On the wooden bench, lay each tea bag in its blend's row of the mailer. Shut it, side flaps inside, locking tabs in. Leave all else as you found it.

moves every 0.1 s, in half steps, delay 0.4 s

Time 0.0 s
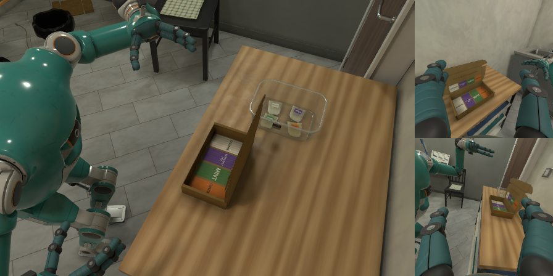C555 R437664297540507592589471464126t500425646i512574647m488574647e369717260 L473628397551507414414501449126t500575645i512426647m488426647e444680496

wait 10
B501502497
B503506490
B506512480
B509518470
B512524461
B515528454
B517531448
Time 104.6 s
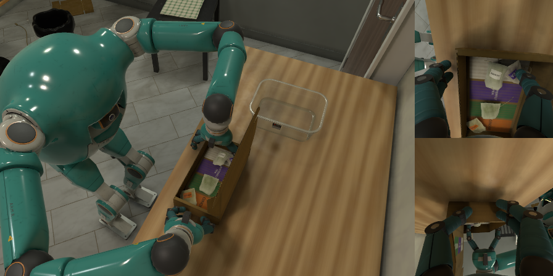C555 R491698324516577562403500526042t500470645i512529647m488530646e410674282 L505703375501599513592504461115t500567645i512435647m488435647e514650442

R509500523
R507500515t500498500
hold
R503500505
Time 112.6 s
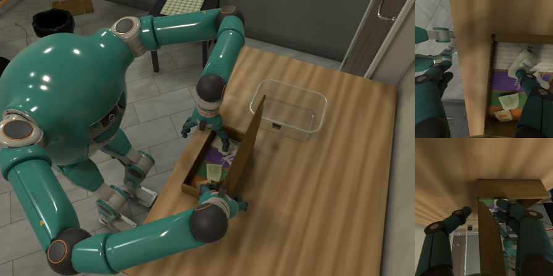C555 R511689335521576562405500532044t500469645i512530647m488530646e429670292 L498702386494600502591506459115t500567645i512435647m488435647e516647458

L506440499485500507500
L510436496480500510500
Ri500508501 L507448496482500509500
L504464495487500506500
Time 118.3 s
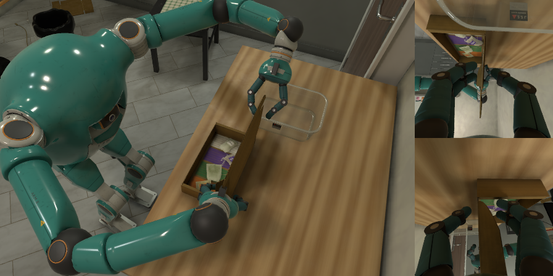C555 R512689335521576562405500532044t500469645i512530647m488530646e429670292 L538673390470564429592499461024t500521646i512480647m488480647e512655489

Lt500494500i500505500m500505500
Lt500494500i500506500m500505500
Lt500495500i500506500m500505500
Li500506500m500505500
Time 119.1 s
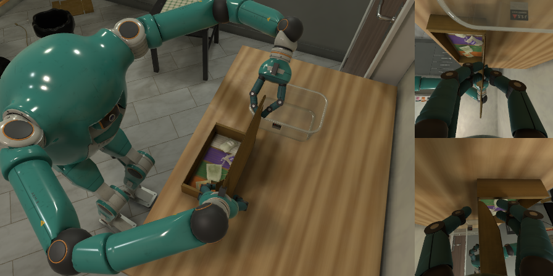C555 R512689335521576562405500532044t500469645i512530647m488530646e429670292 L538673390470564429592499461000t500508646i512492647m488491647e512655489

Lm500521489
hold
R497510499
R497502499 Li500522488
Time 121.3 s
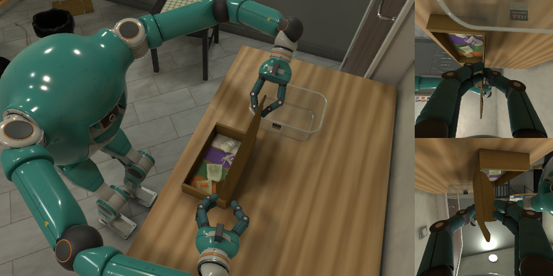C555 R510671321519535592402500520032t500476646i512525646m488524646e432671295 L538673390470564429592500461000t500506645i512493646m488493646e512655489

R497500507500502500500
R499500510
R500502512
R502502511
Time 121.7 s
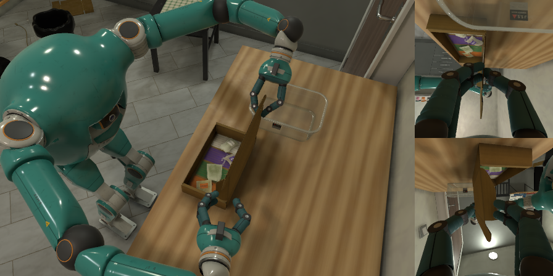C555 R510671322519534592402500520034t500474645i512525646m488525646e432671295 L538673390470564429592499461000t500506645i512493646m488493646e512655489

R502500511
R502500511
R499500510
R498500508
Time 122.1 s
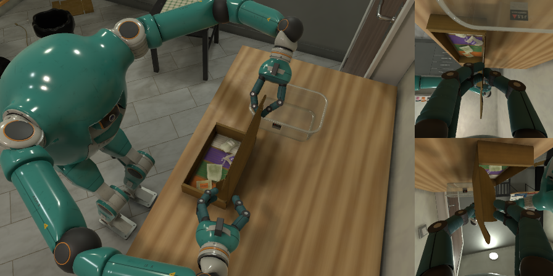C555 R510671324520534592402500521034t500474645i512525646m488525646e431673294 L538673390470564429592500461000t500506645i512493646m488493646e512655489

hold
hold
R501500502
R500500504500502500500
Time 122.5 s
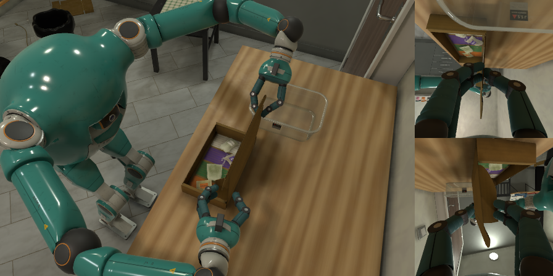C555 R510671326520534592402500521034t500474645i512525646m488525646e430674294 L538673390470564429592500461000t500506645i512493646m488493646e512655489

R501500509
R500500512
R503500512
R502500511
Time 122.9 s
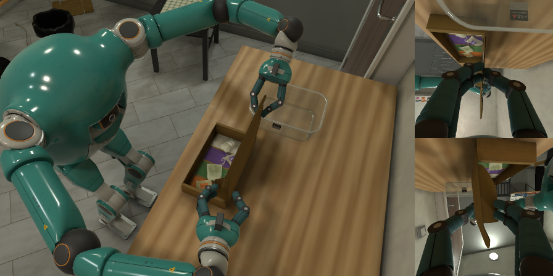C555 R510671326520534592402500521034t500474645i512525646m488525646e430674293 L538673390470564429592500461000t500506645i512493646m488493646e512655489

R502500511
R504500510
R505500509m500499501
R505500509
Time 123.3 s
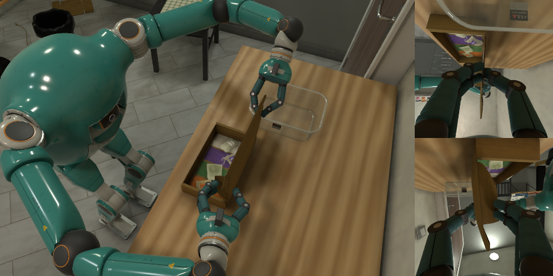C555 R511671329521534592402500522034t500474645i512525646m488525646e429675293 L538673390470564429592500461000t500506645i512493646m488493646e512655489

R504500507
R503500505
hold
hold
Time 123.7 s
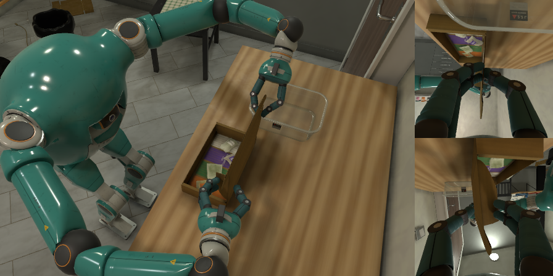C555 R511671331521534592402500522034t500474645i512525646m488525647e430675293 L538673390470564429592499461000t500506645i512493646m488493646e512655489

R500500504499502498500t500502500i500498500m500498499
R501500509499504498500t500503500m500496499
R501500509500506500500t500510497i500492498m500490497
R502500508500508500500t500506499i500496499m500494499
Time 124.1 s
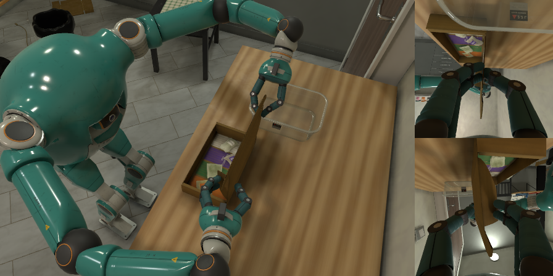C555 R512671331521534592402500522034t500474645i512525646m488525647e430675294 L538673390470564429592500461000t500506645i512493646m488493646e512655489

R501502506500510500500t500501500i500499500m500498500
R501502506500510500500
R501500506500510500500t500498500
R504500507500510500500
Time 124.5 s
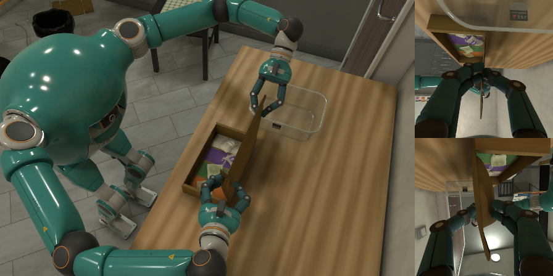C555 R512671333524534591403500525022t500480644i512520645m488519645e429676293 L538673390470564429592499461000t500506645i512493646m488493646e512655489

R506500506500510500500t500503500i500497500m500497500
R504500507500510500500t500503500 Lt500474483i500523487
R501502506500508500500
R501502506500508500500t500503500i500498500m500497500
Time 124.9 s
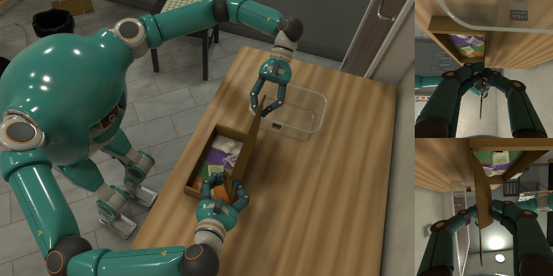C555 R513671334531534589405500532024t500479644i512521646m488519646e425678291 L538673390470564429592500461000t500506645i512493646m488493646e512655489

R503500505500508500500i500498500
R505500504500506500500m500497500
Rt500504499i500497499m500496499
Rt500505499i500496499m500495499
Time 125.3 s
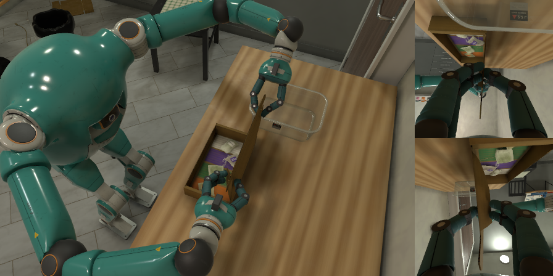C555 R513671335536534587408500539019t500482644i512518646m488516646e423679289 L538673390470564429592500461000t500506645i512493646m488493646e512655489

Rt500505498i500496499m500495499
Rt500505498i500496499m500494498
Rt500506498i500496499m500493498
Rt500506498
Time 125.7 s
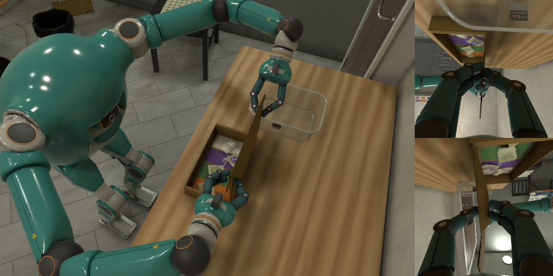C555 R514671336539534585409500542014t500484644i512515645m488514646e421679288 L538673390470564429592500461000t500506645i512493646m488493646e512655489

Ri500497499m500494498
Rt500505499m500494499
Ri500498500m500494498
Rt500505499i500498500m500494498
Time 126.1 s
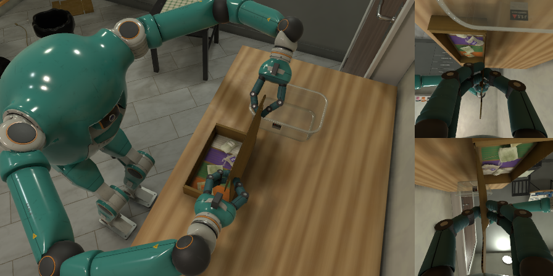C555 R514671336539534585409500542006t500488643i512511644m488511645e421679288 L538673390470564429592500461000t500506645i512493646m488493646e512655489

Rt500505498i500497499m500493497
Rt500506498i500496499m500491497
Rt500509496i500494498m500489496
Rt500511495i500493497m500488495
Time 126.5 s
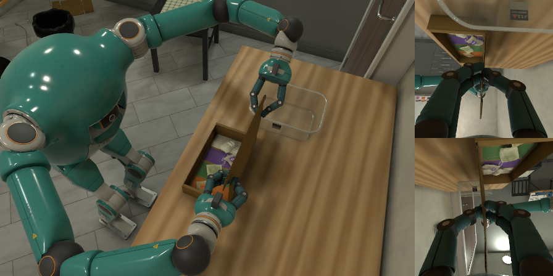C555 R514671336539534585409500542002t500490643i512509644m488509645e421679288 L538673390470564429592500461000t500506645i512493646m488493646e512655489

Rt500512494i500492497m500487494
Rt500513494i500492497
Rm500486494
Ri500492497
Rt500513494 Lt500475484
Rt500515493i500490496m500485493 L497500502498490501500t500476486i500521488m500519490
Rt500517491i500489495m500483492 L495500503499480503500t500477487i500521489
Rt500515492m500484493 L490500504501466502500i500520489m500518491
Rt500514494i500491496m500486494 L486500504502454499500t500478487
L482502504502444499500m500517491
